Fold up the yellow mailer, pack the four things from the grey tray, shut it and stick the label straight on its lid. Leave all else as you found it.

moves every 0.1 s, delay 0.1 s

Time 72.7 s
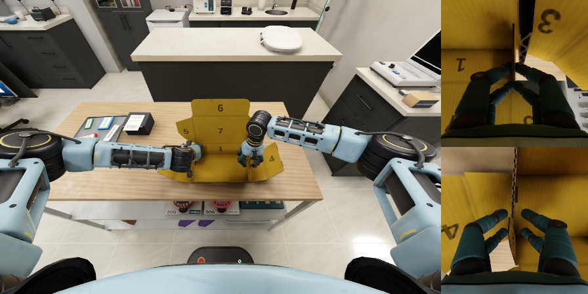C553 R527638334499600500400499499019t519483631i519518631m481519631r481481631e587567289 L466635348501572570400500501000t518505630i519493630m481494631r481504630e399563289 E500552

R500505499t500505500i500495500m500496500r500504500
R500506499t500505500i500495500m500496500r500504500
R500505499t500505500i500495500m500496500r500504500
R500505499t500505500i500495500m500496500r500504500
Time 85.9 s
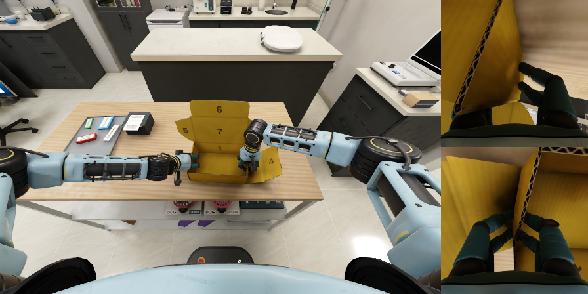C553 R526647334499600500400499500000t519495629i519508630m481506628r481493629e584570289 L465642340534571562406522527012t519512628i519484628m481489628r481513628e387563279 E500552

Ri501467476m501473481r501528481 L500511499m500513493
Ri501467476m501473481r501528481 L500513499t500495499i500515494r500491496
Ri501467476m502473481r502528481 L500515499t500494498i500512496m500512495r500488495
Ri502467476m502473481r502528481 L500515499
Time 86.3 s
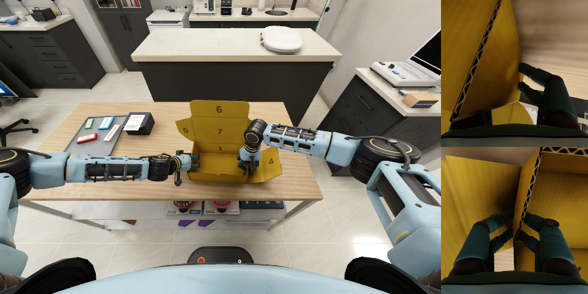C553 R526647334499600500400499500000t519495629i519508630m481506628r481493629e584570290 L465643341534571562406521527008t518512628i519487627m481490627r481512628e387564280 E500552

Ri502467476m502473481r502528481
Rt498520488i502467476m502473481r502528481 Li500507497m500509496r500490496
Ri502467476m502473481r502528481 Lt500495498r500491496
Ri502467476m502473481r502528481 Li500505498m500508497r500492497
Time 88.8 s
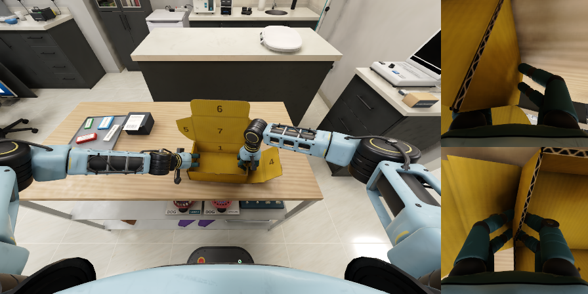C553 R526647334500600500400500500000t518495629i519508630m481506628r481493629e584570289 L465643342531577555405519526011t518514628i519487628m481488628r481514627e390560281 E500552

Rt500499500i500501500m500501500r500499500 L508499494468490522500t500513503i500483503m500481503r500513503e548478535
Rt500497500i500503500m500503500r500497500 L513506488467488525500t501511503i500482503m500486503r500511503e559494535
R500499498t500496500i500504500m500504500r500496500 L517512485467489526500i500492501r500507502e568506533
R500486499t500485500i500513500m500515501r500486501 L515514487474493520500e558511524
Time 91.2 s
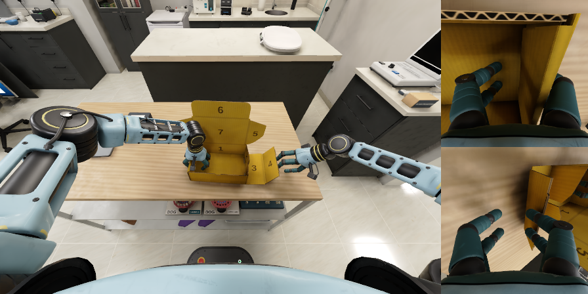C553 R562639330442580518420441506037t518473631i519526631m481527631r481473631e617563254 L469649338492600505401492508041t519530631i519473631m481470631r481530631e417556298 E500552

hold
Li500489502
R499499500
Li500489502
Li500489502
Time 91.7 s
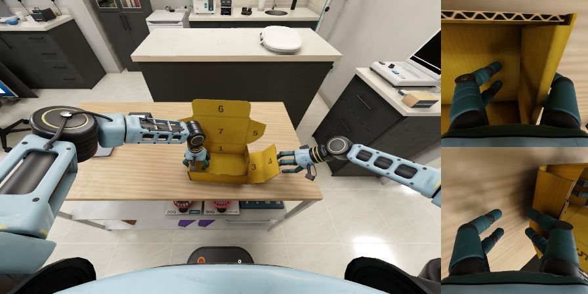C553 R561640330441578519421439506039t518473631i519527631m481527631r481473631e617564254 L469649338493600505401492508042t519530631i519472631m481470631r481530631e417556298 E500552

R499499500 Li500488502
hold
hold
R486497502500500507500t500498500i500502500m500502500r500498500 Li500488502
R473495503501500514500e495507509
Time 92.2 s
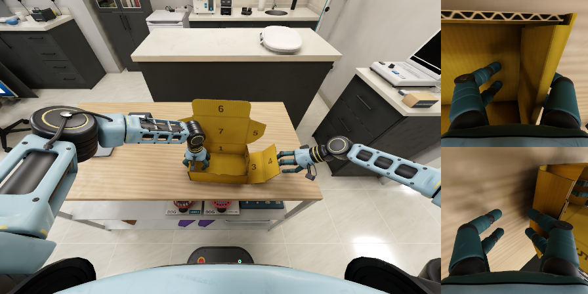C553 R561640330441578519421439506039t518473631i519527631m481527631r481473631e617564254 L469649338492600505401492508043t519530631i519471631m481470631r481530631e417556298 E500552

R463493504501500518500 Li500487502
R460490504501500516500
R461487504501500511500i500501499 L498508498501500502500
R461484503 Li500486502
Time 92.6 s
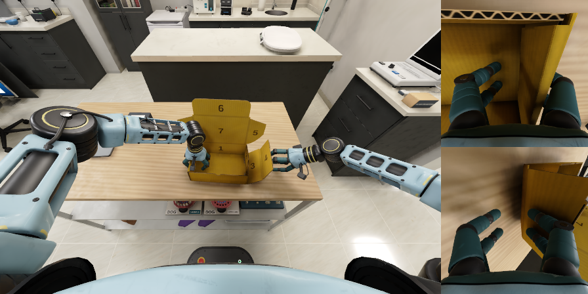C553 R550637332428566520433426505042t518471631i519528631m481529631r481471631e615567256 L469649338492600505401492508043t519530631i519471631m481470631r481530631e417556298 E500552

R460484502
R459486502
R459490504i500503501
R460493507 Li500485502
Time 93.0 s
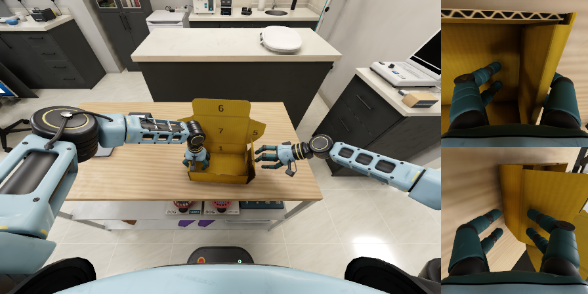C553 R537632333425564520436423505041t518471631i519528630m481529631r481471631e613568260 L468649338492600505401492508043t519530631i519471631m481470631r481530631e417556298 E500552

R465497511500500497500e486500524
R472500512499500493500
R480502510499500487500
R485503506499500481500i500502501
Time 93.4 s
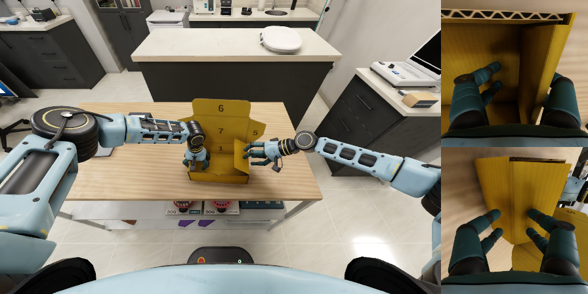C553 R526631336428567519433426505042t518471631i519529631m481529631r481471631e609568267 L468649338492600505401492508043t519530631i519471631m481470631r481530631e418556298 E500552

R488504502499500478500i500502501 Li500484502
R490505501498500476500t500501500i500500501m500499500r500501500
R492505501498500475500i500499500
R493505501498500475500i500499500
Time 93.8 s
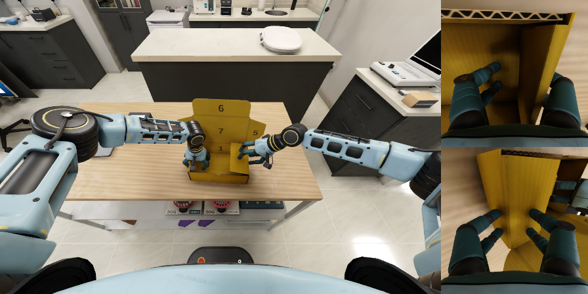C553 R523633337445582517418444506043t518471631i519530631m481528631r481471631e605564275 L469649338492600505401492508043t519530631i519471631m481470631r481530631e418556298 E500552

R494506501499500475500t500505499i500493499m500493499r500507499e475484527
R495507500499501475500t500506498i500492498m500491498r500509498e470486528
R496507500499501475500t500507498i500492498m500491498r500509498 Li500484502
R496507500499500475500t500505499
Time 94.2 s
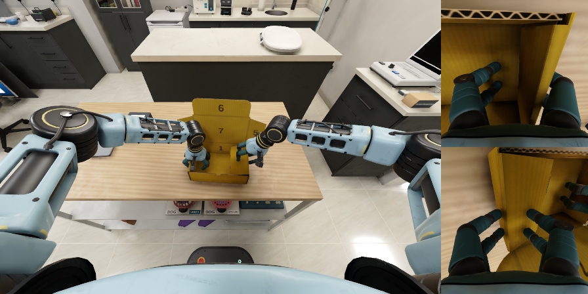C553 R522635337470594516405468507036t518474630i519526630m481522630r481475631e597559284 L468649338492600505401492508043t519530631i519471631m481470631r481530631e418556298 E500552

R496507500499500475500 Li500483502
R496507500498500475500i500496500
R496507500498500475500
R496507500498500475500t500501501i500500501m500502501r500503500
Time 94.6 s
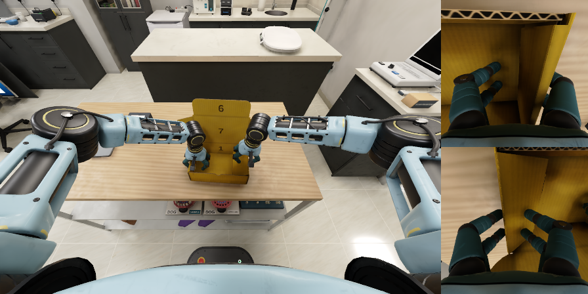C553 R522637337497599514400495508030t518476630i519522629m481518629r481477630e587557291 L468649338492600505401492508043t519530631i519471631m481470631r481530631e418557299 E500552

R496509500498500475500t500499501i500504501m500504501r500501500
R497511500498500475500i500504501m500503501r500501500
R498514500498500474500t500500499i500501500m500499500r500501500
R499516499498500476500t500499500i500502501m500498501r500499500
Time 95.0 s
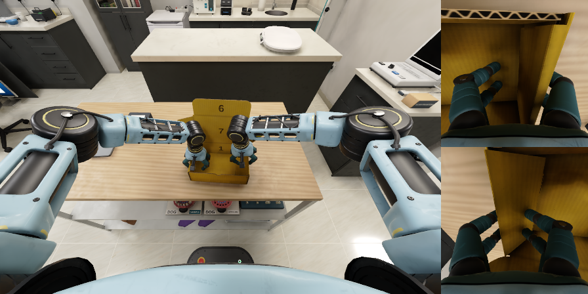C553 R522639338524596512403523508032t518475631i519524630m481521630r481475631e573557297 L469649338492600505401492508044t519530631i519470631m481470631r481530631e418557298 E500552

R500513499499500483500
R502509498500499492500t500499501m500498501
R504505498500499499500t500504499i500495499m500496499r500507499 Li500484503
R505504498500500503500t500509498i500486497m500488496r500516497
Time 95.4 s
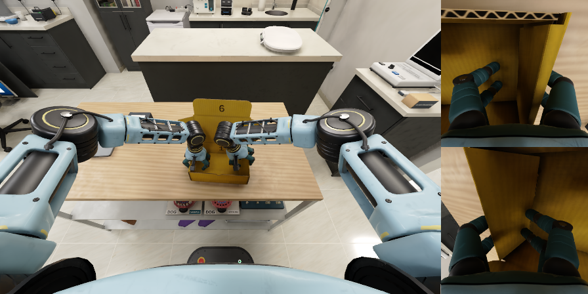C553 R522642337541591511409540507034t518474631i519525630m481518630r481473631e561559299 L469649338493600505401492508045t519530631i519469631m481470631r481530631e418556298 E500552

R506503499500500508500t500505499i500493499m500495498r500509498e515497499
R506503499500500513500i500493498m500494498r500508498
R506502499500500517500t500502499i500492498m500493498r500507498
R506501499500500519500t500503499i500490497m500491497r500508498
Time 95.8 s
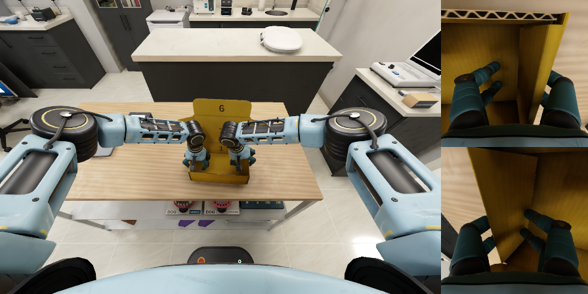C553 R523643337532594512405531508028t518479630i519522630m481517630r481478630e565558299 L469649338493600505401493508045t519530631i519469632m481470631r481530631e418556298 E500552

R507501498501500519500t500504499i500490497m500490497r500509498
R507500498501500519500t500504499i500489497m500488496r500509498 Li500485501
R507500499501500519500t500504499i500488496m500487495r500509497
R507500499501500519500t500504499i500488496m500485494r500509497
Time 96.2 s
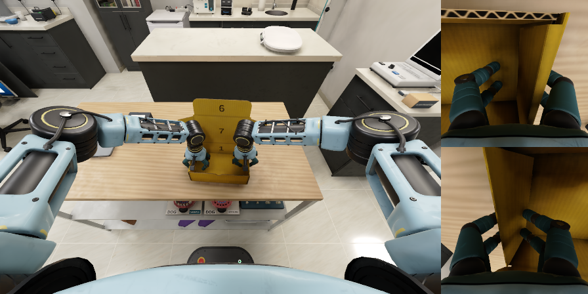C553 R524643337512598513401511508022t518481629i519520630m481517630r481481629e577558296 L469649338493600505401493508045t519530631i519469632m481470631r481530631e418556298 E500552

R506500499500500514500t500504499i500487496m500484494r500509497
R505501499500500508500t500504499i500487495m500483493r500509497 Li500486501
Rt500505499i500487495m500482492r500510497
Rt500505498i500486494m500481491r500511496
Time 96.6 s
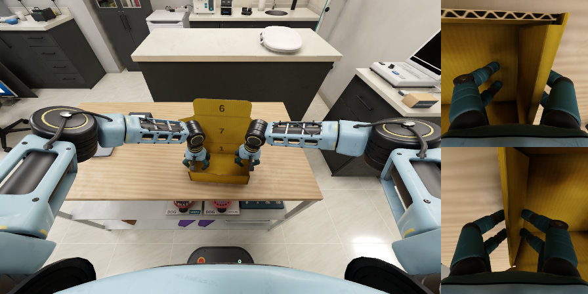C553 R524643337497599514400496508018t518483629i519517629m481515630r481483628e585559292 L469649338493600505401492508045t519530631i519469631m481470631r481530631e418556298 E500552

Rt500506498i500485493m500480490r500512496
Ri500484493m500479490r500512496 Li500487502
R502500500t500506498i500483493m500478489r500513496
Rt500507498i500482492m500477488r500514495 Li500488502
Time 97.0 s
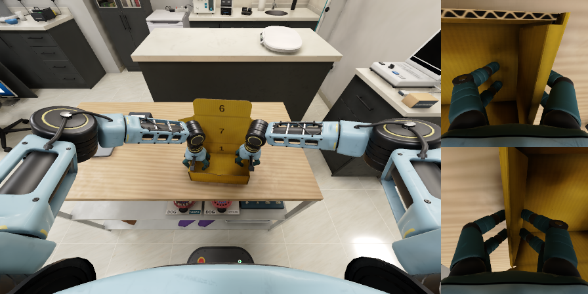C553 R525643337497599514400496508016t518484628i519516629m481515630r481484628e586559292 L469649338493600505401492508045t519530631i519469631m481470631r481530631e418556298 E500552

R501500500500500500500t500508497i500481491m500476487r500515494
Rt500509497i500480491r500517494
Ri500480490m500475486r500518493 Li500488502
Rt500510496i500479489m500474485r500519492
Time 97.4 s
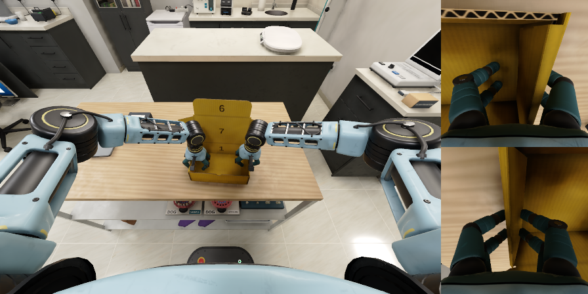C553 R524643337498599514400497508015t518484628i519515629m481514629r481484628e586559292 L469649338493600505401492508045t519530631i519469631m481470631r481530631e418556298 E500552

R500500500500500500500t500511496i500478489m500473484 Li500489502
Ri500477488m500472483r500521491
Rt500512495i500476487m500471482r500522490
Ri500476486m500471481r500523489
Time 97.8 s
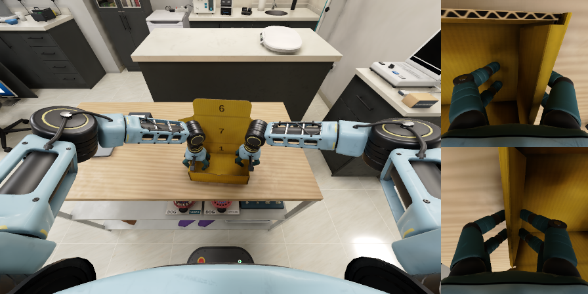C553 R524643337498599514400497508014t518485628i519514629m481513629r481485628e585559292 L469649338493600505401492508045t519530631i519469631m481470631r481530631e418556298 E500552

hold
Rt500510496i500479488m500473483r500519491 Li500489503
Rt500508497i500481490m500475485r500517493
R501499500503499502500i500482491m500476486r500516494
R503499500511496505500t500507498i500483492m500477487r500515495
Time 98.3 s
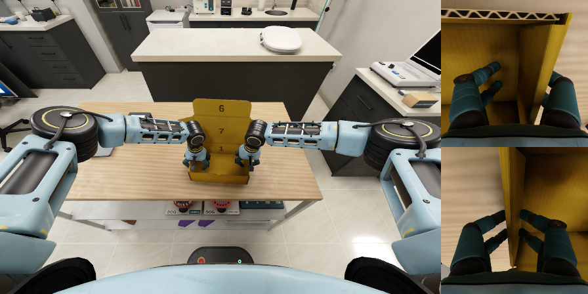C553 R524643337498599514400497508013t518485628i519514628m481513629r481485628e585559292 L469649338493600505401492508044t519530631i519470631m481470631r481530631e418556298 E500552

R504499499519493508500t500506498m500478487r500514495
R505499499524491509500i500484492
R505500499526491509500t500505499m500481489 Li500489502
R505500500527492509500t500504500i500484493
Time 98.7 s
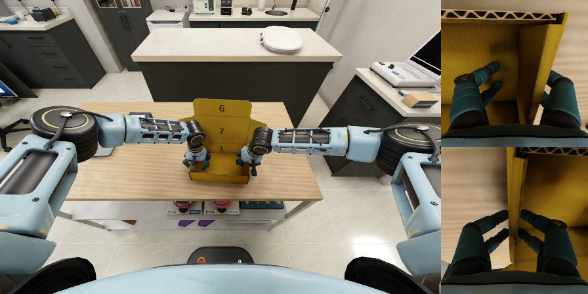C553 R525643337491595530400490501013t519486627i519515629m481511628r481484629e592560288 L469649338493600505401493507045t519530631i519469632m481470631r481530631e418556298 E500552

R505500500528494509500t500503500i500485493m500484491r500515494 Li500490501
R504501500529495510500t500502500m500486492r500514494 Li500491501
R504501500525496509500t500501500i500487495m500488494r500512495
R503501500517497506500i500489495m500489494r500511495
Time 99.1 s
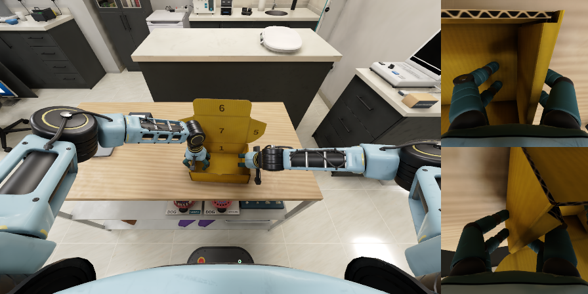C553 R525643338479581555402482489013t519486628i519515628m481509628r481484629e600564281 L469649338493600505401493507046t519530631i519468631m481470631r481530631e418556298 E500552

Rt500501500i500490496m500490495r500510496 Li500493502
hold
Rt500501500i500489496r500509496 Li500493502
Rm500489494 Li500494502
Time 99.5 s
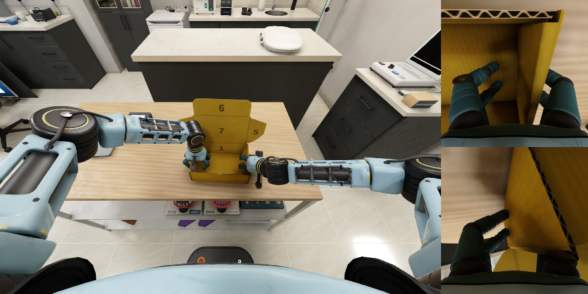C553 R525643338473571565404479484014t519485628i519515628m481510628r481484629e603568276 L469649338493600505401493507046t519530631i519468631m481470631r481530631e418556299 E500552

hold
Li500495502
hold
R502503501 Li500495502
R502506501
R502509501 Li500496502
R502512501
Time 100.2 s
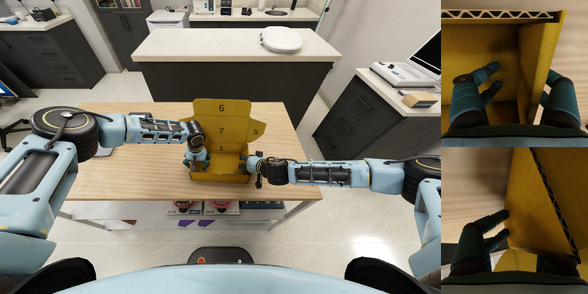C553 R525643338473571566404479484014t519485628i519515628m481510628r481485629e603569276 L469649338493600505401493507046t519530631i519468631m481470631r481530631e418557299 E500552

R502514500i500488496r500509497
R502516500t500502500i500489496r500510497 Li500497502
R502516500t500504498r500511495
Rm500491496r500511496
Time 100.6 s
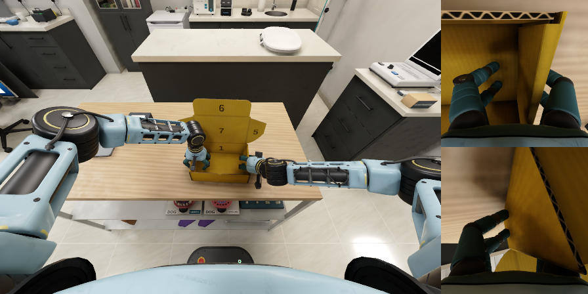C553 R525644339474571566403479484010t519485628i519510627m481508627r481485628e602570277 L469649339493600505401492507046t519530631i519468631m481470631r481530631e418557299 E500552

Rt500503499i500495498m500493497r500510497
Rt500503499m500493497r500510497 Li500498502
Rt500504499i500495498m500492496r500511496
hold
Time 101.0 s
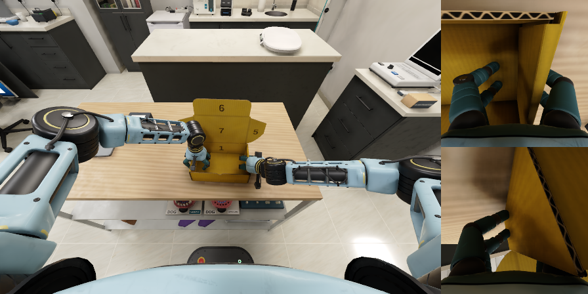C553 R525645339475572565403479486007t518485628i519509626m481508626r481486627e602570278 L469649339493600505401493507045t519530631i519469631m481470631r481530631e418557299 E500552

Li500498501
Rm500492497 Li500499501
R501513500t500503499r500510497
R501516500
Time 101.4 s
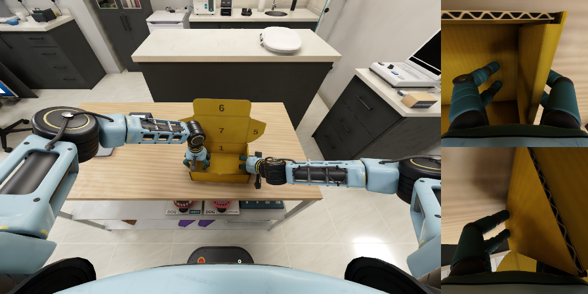C553 R526645339475572565403480486007t518486628i519509626m481508626r481486627e602570278 L469649339493600505401493507045t519530631i519469631m481470631r481530631e418557299 E500552

R502517500i500496498m500493497
Li500500502
Rr500509497
hold
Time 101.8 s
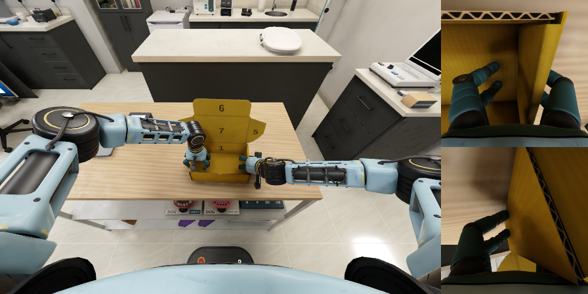C553 R526645339476572565403480486007t518486628i519509626m481508627r481486627e601570278 L469649339493600505401492507045t519530631i519469631m481470631r481530631e418557300 E500552

Rr500510497 Li500501502
Ri500495498
Rm500492496
hold
Ri500496498m500494497r500509497 Li500501501
R502508502t500501500i500499500m500498499r500503499 Li500502501
R502502503503496501500t500499500i500501500m500501500r500499500
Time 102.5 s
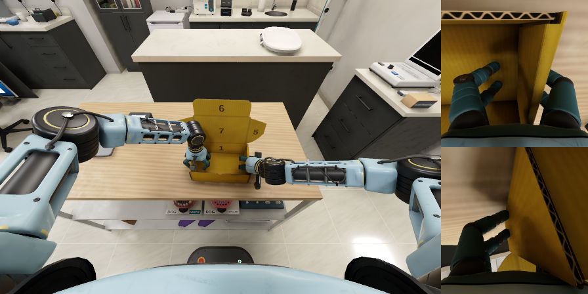C553 R526645339476572565403480486007t518486628i519508626m481508627r481486627e601570278 L469649339493600505401493507045t519530631i519469631m481470631r481530631e418557299 E500552

R502495504t500497500i500503500m500503500r500497500e505495497
R503488505503496501500t500499500i500501500m500501500r500499500e506489498 L497506498t500495500i500505501m500505500r500496500
R502471504499498500500t500498500i500501500m500502500r500499500 L493486498500499499500t500490500i500511500
R501455500493501498500t500491501i500511502m500513502r500492501 L490461498500498495500t500495500m500505500r500495500
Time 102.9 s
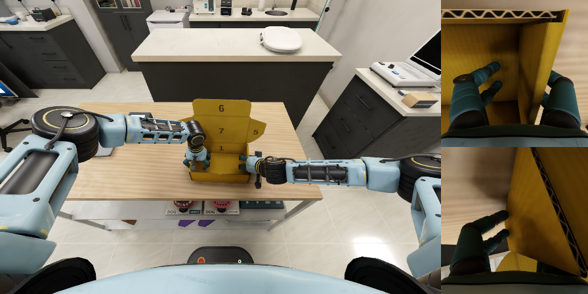C553 R526644339475572565403480484012t518483628i519511627m481510627r481483628e601568278 L469649338493600505401493507044t519529631i519470631m481471631r481529631e418556299 E500552

R498448495484507493500t500487502i500519503m500521503r500487502 L488437497498496493500t500495500i500506500m500505500r500495500
R496450489475512488500t500488503i500518503m500519503r500487503 L488429493496495493500t500497500i500503500m500505500r500495500
R494461481467512486500t501492502i500513502r500490502 L487444490496484496500m500504500r500496500e476473488
R494471476461508486500t501495501m500506501 L486466490497471498500t500497499i500507498m500506498r500495499e482481490
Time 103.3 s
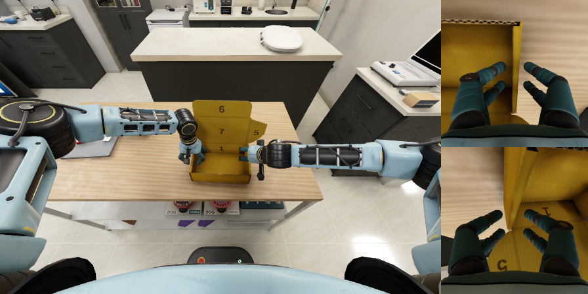C553 R526629338482581555402484493038t518472630i519526629m481526630r481473629e601557280 L466634336499600503400499503027t519521631i519478631m481477631r481523631e408549295 E500552

R493483469458502488500i500504501m500503501r500497501 L484484490498460499500t500499500i500501500m500501500r500498500e485487491
R492491465458497490500i500502501m500502501 L482492489499455500500
R493495471468496494500 L481495488500454500500m500499501
R495497481m500501500 L480496486500454500500t500501500
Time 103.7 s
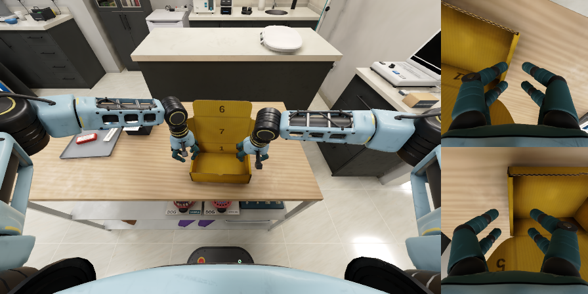C553 R525623329498599516400497503049t519467631i519533631m481532631r481468631e593549287 L461625333501600500406501466022t519519631i519481631m481480631r481520631e402543291 E500552

R498499491492499499500 L481497486500454500500
L481497487500453500500e484496488
L481497487499453500500e485495488
L481497488499453500500e486494488
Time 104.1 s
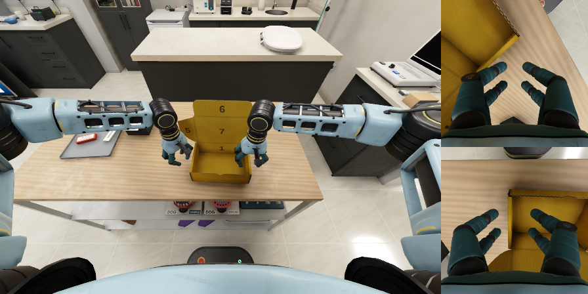C553 R524622324500600500400500501050t519467631i519533631m481533631r481467631e590549289 L455624329501600501436501424024t519520631i519480631m481480631r481520631e396542287 E500552

R500500499 L480496487499453500500
L481496487500455500500
L486497490500467501500
hold
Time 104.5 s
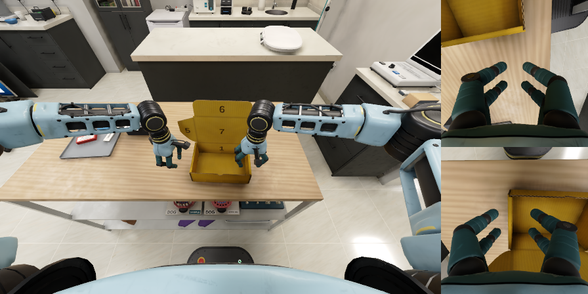C553 R523622324500600500400500501050t519467631i519533631m481533631r481467631e589550289 L448623326501600501483501401024t519520631i519480631m481480631r481520631e390541282 E500552

hold
L500500499500498500500
hold
hold
